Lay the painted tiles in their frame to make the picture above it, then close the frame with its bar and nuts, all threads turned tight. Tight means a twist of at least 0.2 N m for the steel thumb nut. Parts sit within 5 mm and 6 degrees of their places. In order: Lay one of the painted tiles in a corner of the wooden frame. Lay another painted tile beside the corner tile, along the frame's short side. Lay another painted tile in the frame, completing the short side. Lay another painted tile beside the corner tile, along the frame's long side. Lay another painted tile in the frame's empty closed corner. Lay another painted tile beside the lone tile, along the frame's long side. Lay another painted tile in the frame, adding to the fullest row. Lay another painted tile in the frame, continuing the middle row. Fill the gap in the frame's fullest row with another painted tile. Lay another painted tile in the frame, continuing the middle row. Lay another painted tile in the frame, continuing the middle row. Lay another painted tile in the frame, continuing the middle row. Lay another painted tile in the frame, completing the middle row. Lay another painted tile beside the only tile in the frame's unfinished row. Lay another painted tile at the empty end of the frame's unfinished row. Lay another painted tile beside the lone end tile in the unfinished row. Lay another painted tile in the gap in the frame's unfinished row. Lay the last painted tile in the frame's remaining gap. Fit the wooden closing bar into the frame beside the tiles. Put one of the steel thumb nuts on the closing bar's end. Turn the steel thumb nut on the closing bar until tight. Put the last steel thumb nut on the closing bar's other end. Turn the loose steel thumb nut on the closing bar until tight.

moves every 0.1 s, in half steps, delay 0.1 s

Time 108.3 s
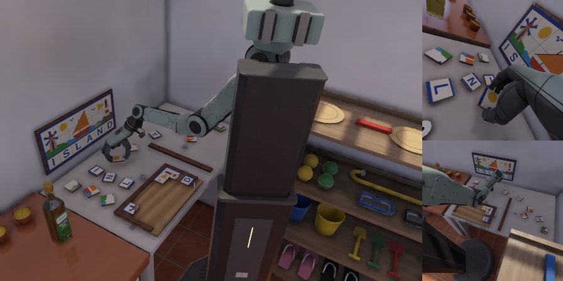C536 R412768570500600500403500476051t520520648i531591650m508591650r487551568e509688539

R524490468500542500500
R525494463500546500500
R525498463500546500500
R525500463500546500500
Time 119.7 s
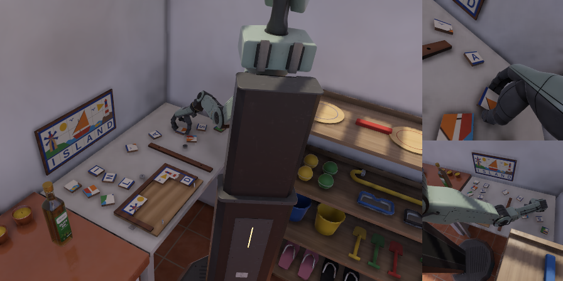C536 R482781659500600500409500542056t519519648i531593650m508594650r487548580e536700572

Rt500499500i501500500m500495500
Rt500502500i500499500m500499500
Rt501508499i500497499m500498499r500501497
Rt501514498i499494499m500496498r500500496
hold
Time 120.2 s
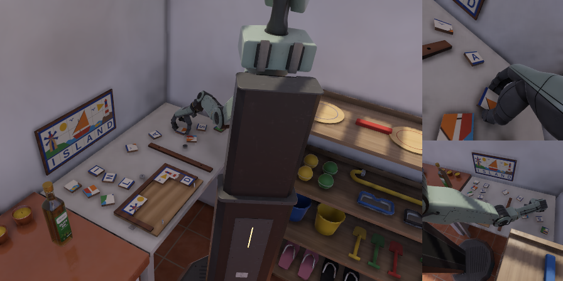C536 R482781659500600500409500542053t520519648i531591650m508591650r487549578e536700572

Rt501513499i499493500m500494499r500500496
hold
Rr500500497
R500492500t501513498r500501497e500492497
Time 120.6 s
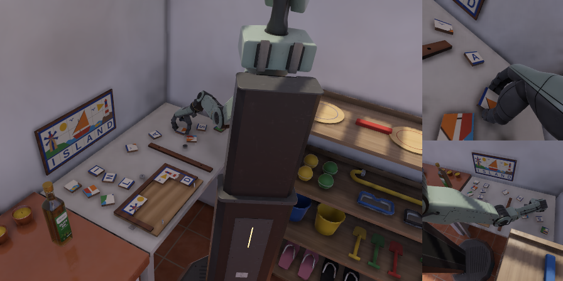C536 R482781659500600500409500542051t519520649i531590650m508591650r487549574e536700572

R500476500e500476497
R500458500r500501497e500464497
R500448500e501462496
R500452500r500501497e500462497
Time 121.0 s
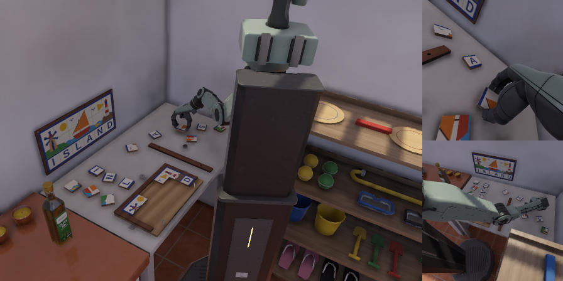C536 R482774659500600500409500542051t520520649i531591650m508591650r487550570e536696571

R500458500e500462497
R500464500e500462500
R500464500r499501499e500462500
R500466500e500460500
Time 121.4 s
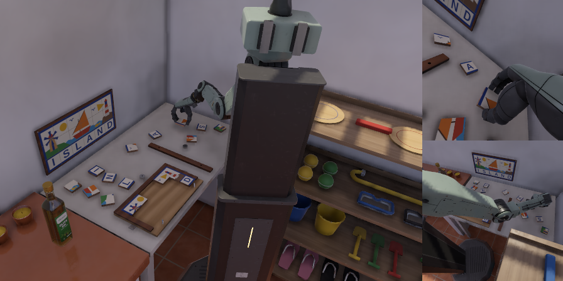C536 R482765659500600500409500542051t520520649i531591650m508591650r487551568e536688571

R500476500e497460503
Re497478503
hold
hold
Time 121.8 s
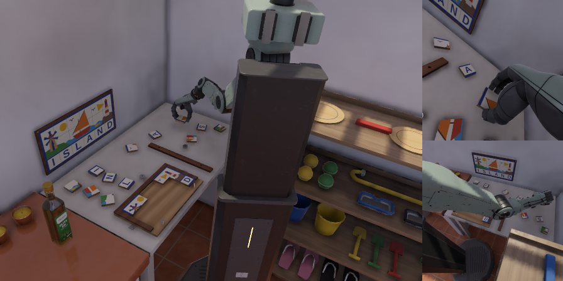C536 R482761659500600500409500542051t520520649i531591650m508591650r486551567e536680572

hold
hold
R499500494500502500500
R497500487500504500500
R494500469500512500500
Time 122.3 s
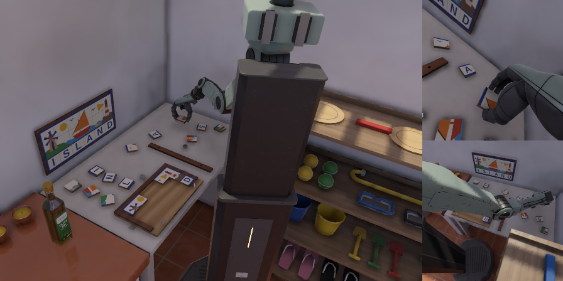C536 R481761658500600500410500543051t520520649i531591650m508591650r486551567e536681571

R491502451501518498500
R488504433501524498500
R483502424500528500500
R483502416500530500500
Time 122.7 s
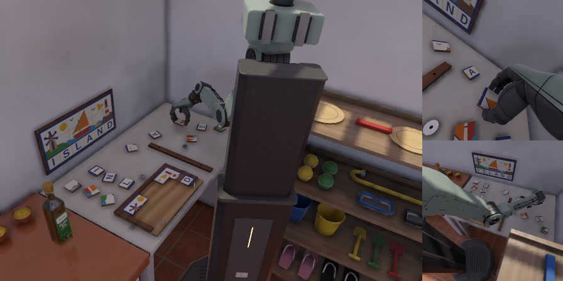C536 R480762649500600500416500554051t520520649i531591650m508591650r486551567e538691557

R482504408500534500500
R479506400500538500500
R479504400500538500500
R479502403500536500500
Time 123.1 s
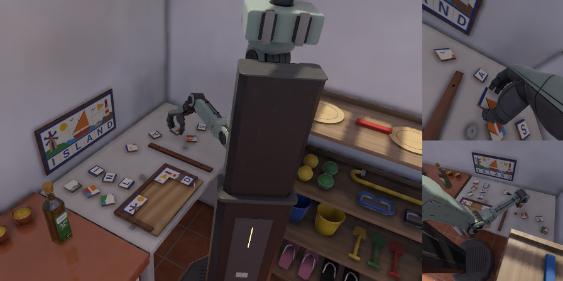C536 R475762628500600500433500574051t520520649i531591650m508591650r486551567e541701534

R479504405499534502500
R481506407499534502500
R481506407498536499500
R479504403498536499500
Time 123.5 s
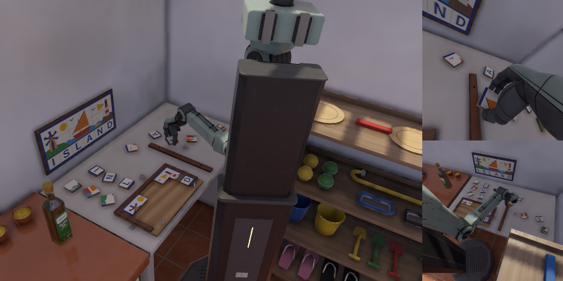C536 R471763607500600501455499589051t520520649i531591650m508591650r486551567e547704518

R477504401497536500500
R478506397497538500500
R477506396497540500500
R478506394497540500500t500513499i500493499m499494499
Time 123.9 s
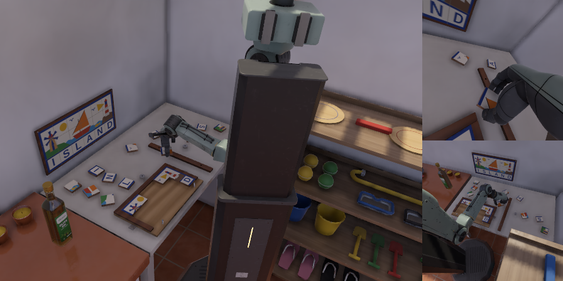C536 R467764585500600501483499598051t520520649i531591650m508591650r486551567e550705512

R477506393498540499500
R476510390497540497500
R475514389496542499500
R476520390496540499500
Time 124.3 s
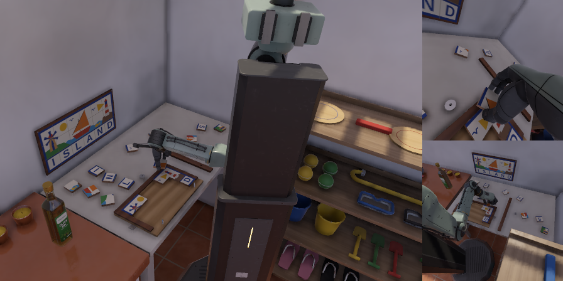C536 R462765561500600502513498599051t519520649i531591650m508591650r486551567e546705511

R478524397496538499500
R482524415496532499500
R485522439496524499500
R492518462496514499500
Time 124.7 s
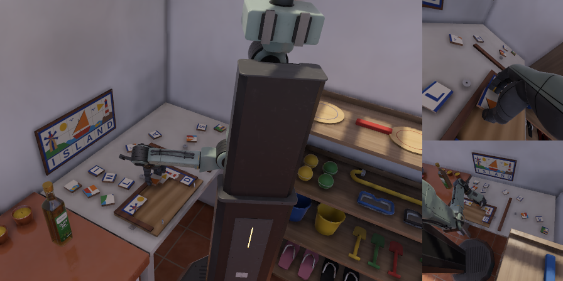C536 R458770539499600502541498591051t519520649i531591650m508591650r486551567e535703508

R497514482496506499500
R498506493
hold
R500500500498500499500
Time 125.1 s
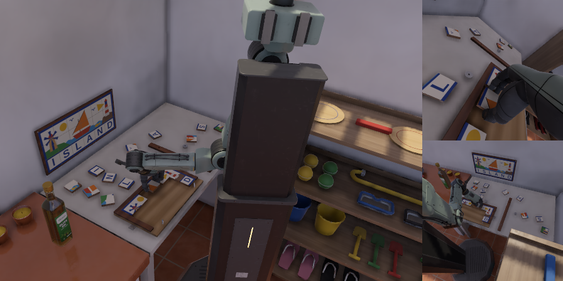C536 R456773534500600501547500588051t519520649i531591650m508591650r486551567e531702507

hold
hold
R502510501
R502522501498502499500
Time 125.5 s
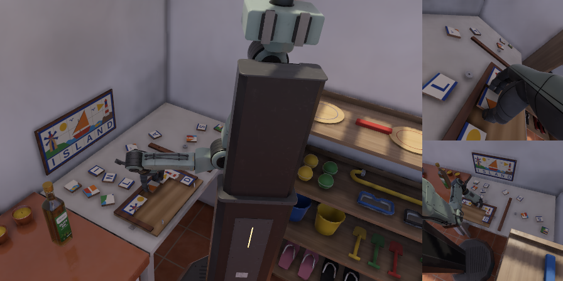C536 R456773534500600500547500588051t519520649i531591650m508591650r486551567e531702507

R500522503
R497516503t501510498i499495499m500496499
R496510502t500503500i500498500m500498500
R496506502t500499500i500501500m500501500
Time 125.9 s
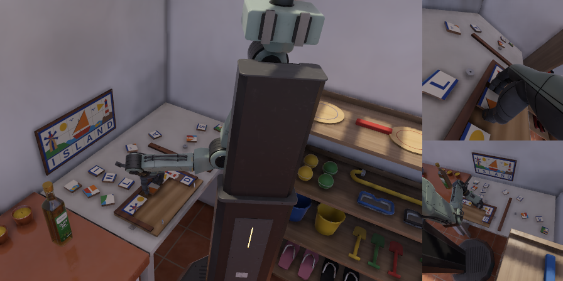C536 R456777534501600500548500588051t519520649i531591650m508591650r486551567e529702508

hold
R500500500503500500500i500501500m500501500
R498496499512500495500t500499500i500502500m500502500
R498492496519500490500t500497500i500504500m500504500
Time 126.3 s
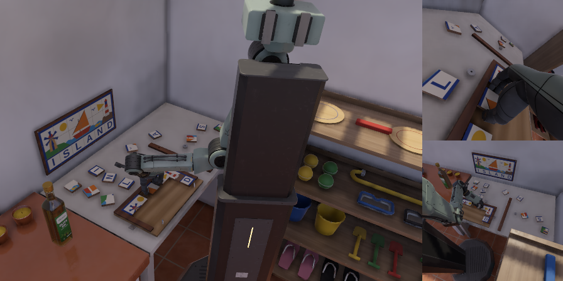C536 R456778535501600501548499588055t518518649i531592650m508592650r486551567e528701508

R500490500523500488500t501495500i500505500m500505500r500499503
R503490505520500488500t501496500m500503500r501498507
R508494512512498492500t501499500r501497508
R510498519r501498508
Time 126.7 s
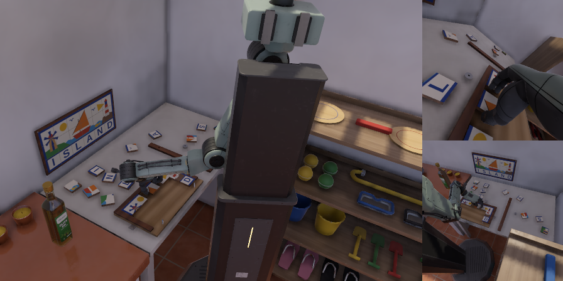C536 R456776535509598516547482586064t519514649i531596650m508597650r486550571e522700505

R512500520t500502500
R509500518r500500503
R505500512r500500502
R503500505
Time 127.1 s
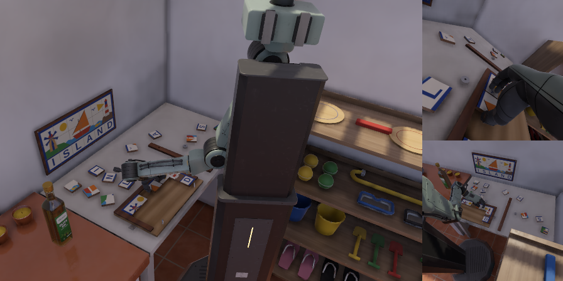C536 R459775540510598517546480587063t520515649i531597650m508597650r487548578e524700506

hold
R502500501
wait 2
Rt500502500
Rt500502499
Rt500503499
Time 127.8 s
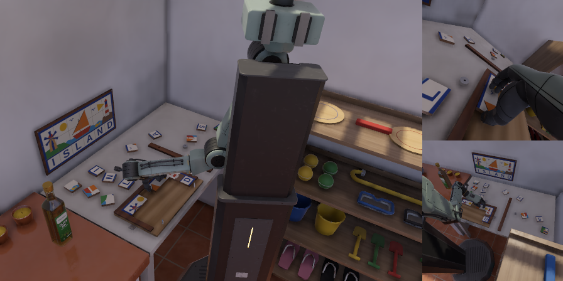C536 R459775540510598517546480587063t519514649i531597650m508597650r487548580e525700506

hold
R500500500
R498500496
R496498492t500501500i500502500m500502500
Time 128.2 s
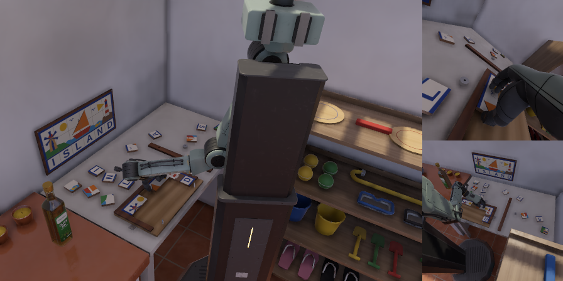C536 R459775540510598518546480586063t519515648i531597650m508597650r487548580e525700506

R495492493t500499500
R497484497t500497501
R496474499499498502500
R492466501495496503500
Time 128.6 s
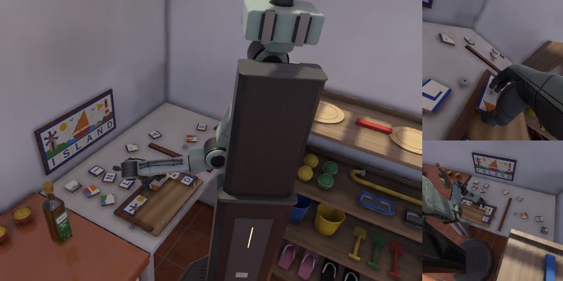C536 R458773539510598517546480587065t519514649i531599650m508599650r487548580e524700506

R472456500489486507500
R449452499485474509500
R423454499484464507500
R403456498483454504500
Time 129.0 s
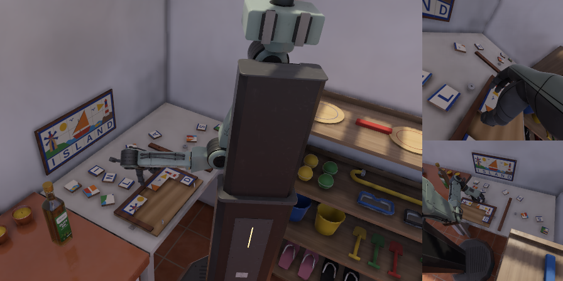C536 R449763539503600509533490594066t519513649i531599650m508599650r487548580e527701507

R389456497487448503500
R383458494490446502500
R380458495496444502500
R383458494499444502500
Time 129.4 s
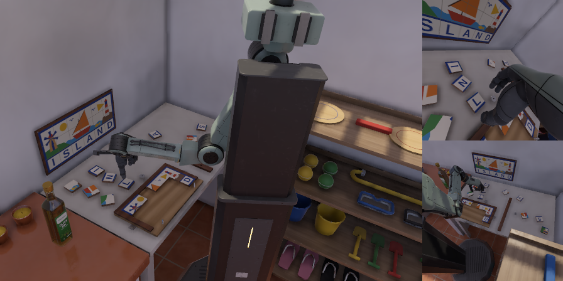C536 R425754537501600501495500600066t519513649i531599650m508599650r487548580e518698508

R381456493500444503500
R381456493500444503500
R381458493500444500500
R384458493499446502500
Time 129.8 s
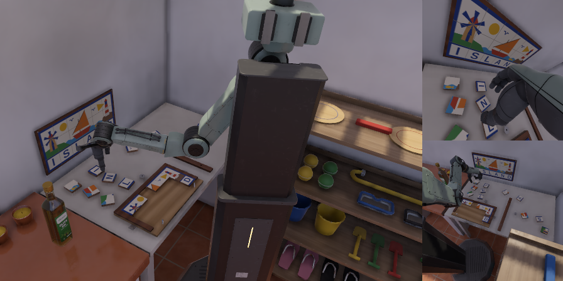C536 R399744536501600501453500588066t519513649i531599650m508599650r487548580e504691509

R387458493500446503500
R394462493500450503500
R413468496499460502500
R436476496497470503500
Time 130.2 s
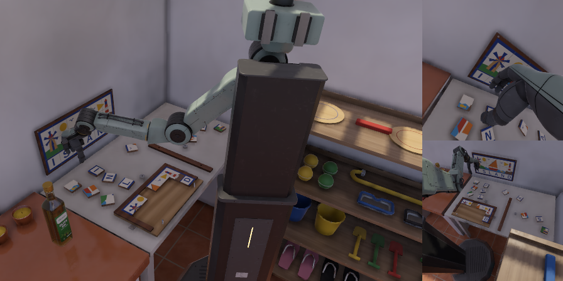C536 R374736534501600501423500564066t519513649i531599650m508599650r487548580e488679512

R463486498499482504500
R483494499500492503500
hold
hold
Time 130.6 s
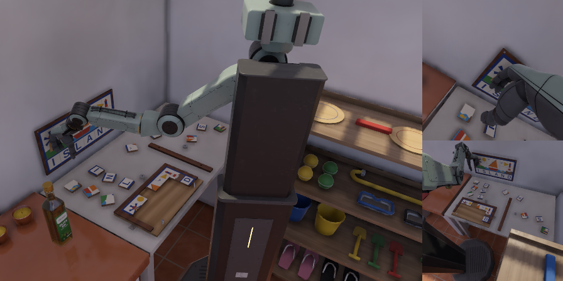C536 R367733534500600501416500554066t519513649i531599650m508599650r487548580e481672514

hold
hold
R500502500
R500510500e499508502
R500524500e499524502
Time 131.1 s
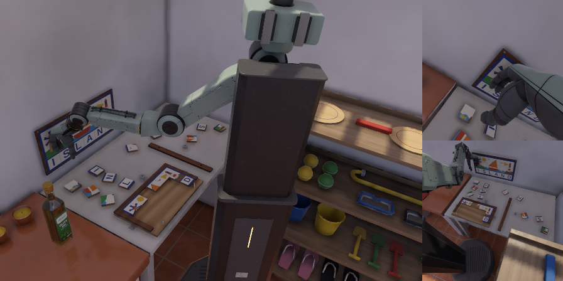C536 R367734534500600501416499554066t519513649i531599650m508599650r487548580e481672514

R500536500e500538500
R500544500e500542500
R500552500e499540502
R500548500e499538502
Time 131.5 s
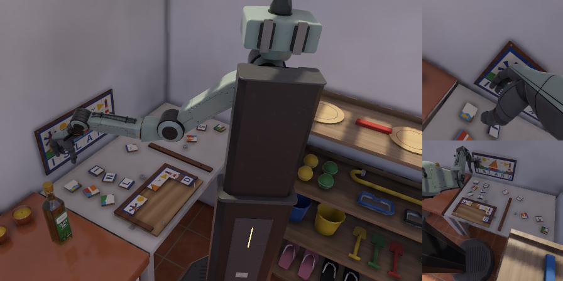C536 R367741534500600501416499554066t519513649i531599650m508599650r487548580e481679514

R500540500e500540500
R500538500e500542500
R501540498e500542500
R501540498e500540500
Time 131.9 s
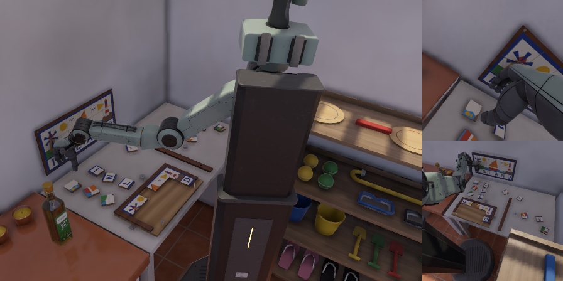C536 R367751534500600501416499554066t519513649i531599650m508599650r487548580e480688514

R500538500e500540500
R500538500e499542502
R500540500e502542501
R502542501e502542501
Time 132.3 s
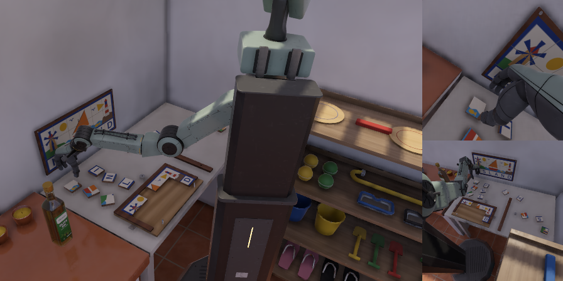C536 R367760534500600501416499554066t519513649i531599650m508599650r487548580e480697514

R502540501e502540501
R500536500e500538500
R500532500e500538500
R500526500e500540500
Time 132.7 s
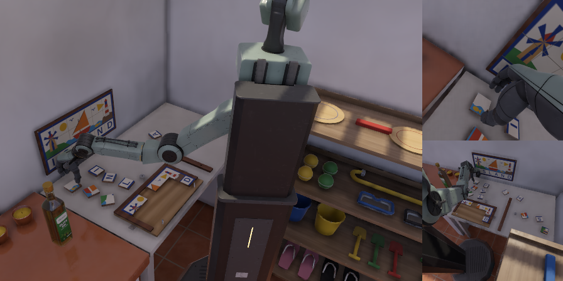C536 R367769534500600501416499554066t519513649i531599650m508599650r487548580e481706514

R500516500e500528500
hold
R500500500500498500500
hold
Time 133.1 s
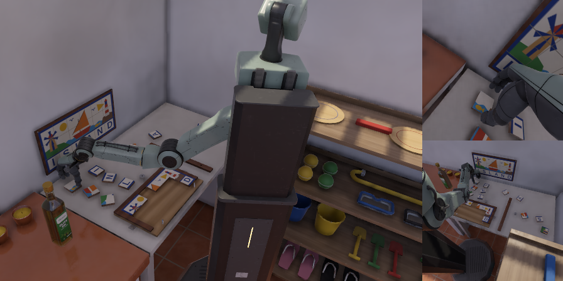C536 R367773534500600501416499555066t519513649i531599650m508599650r487548580e481712514

hold
hold
R501512498498500499500
R503524497
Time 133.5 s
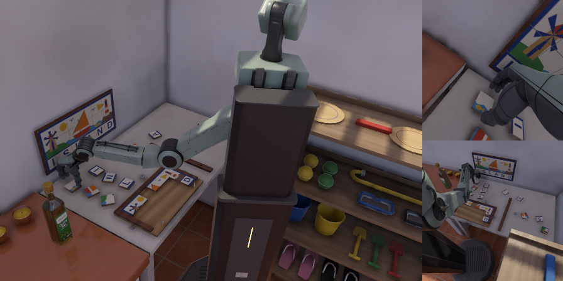C536 R367773534500600501416500554066t519513649i531599650m508599650r487548580e481712514

R503530497
R501528498499498502500t500502500i500498500m500498500
R500522500t500505500i500495500m500495500
R500516500500500500500m500495500
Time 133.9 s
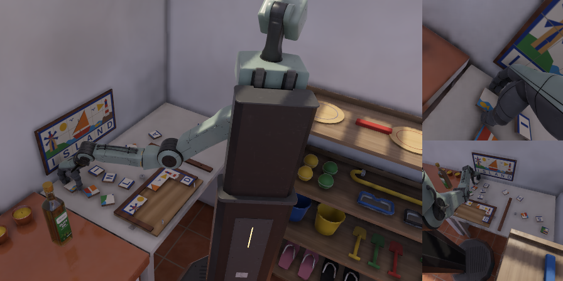C536 R367780533500600500415500553065t519514649i531598650m508598650r487548580e480711514

R500508500t500504500i500495500m500495500
Rt500504500i500495500m500494500
Rt500504500i500494500
Rt500504500i500494500m500494500
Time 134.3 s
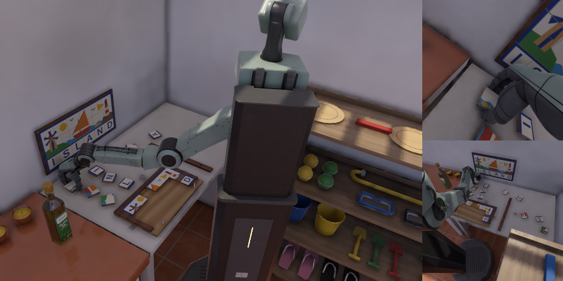C536 R367781534500600500415500553054t519518649i531592650m508591650r487548580e480711514

Rt500503499i500498499m500498499
Rt500508499i499497499m500497499r500501498
Rt501513498i499495499m500495498r500500496
Rt501514498
Rt501514498i499493499m500493498r500500496
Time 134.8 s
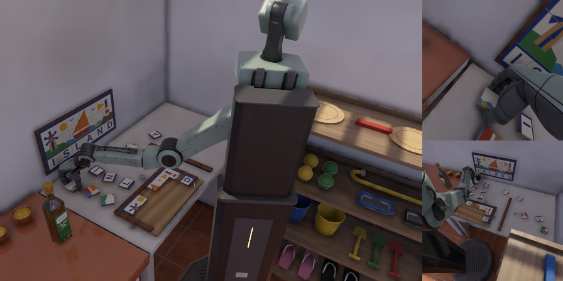C536 R367781533500600500415500553052t519519649i531590650m508590650r487548577e480711514

Rr500500497
R500500500r500500497
R500490500r500500497
R500476500
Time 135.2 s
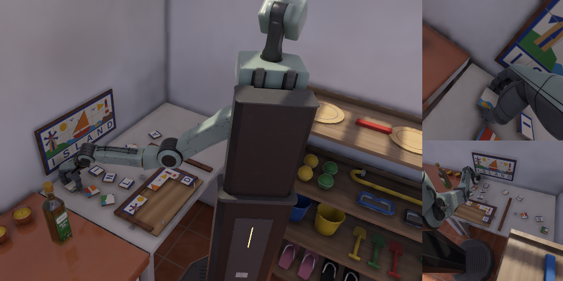C536 R367781533500600500415500553051t519520649i530590650m508590650r487548573e480711514

R503458503m500493499r500501497
R511446506
R527446514
R548456524i500493499r499501498
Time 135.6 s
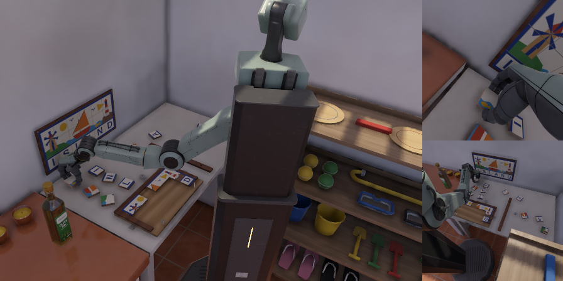C536 R369771534500600500415500553051t520520649i530590650m508590650r487549570e482713515

R569472533500498500500
R584486543
R597496549r500502499
R602500553500498497500
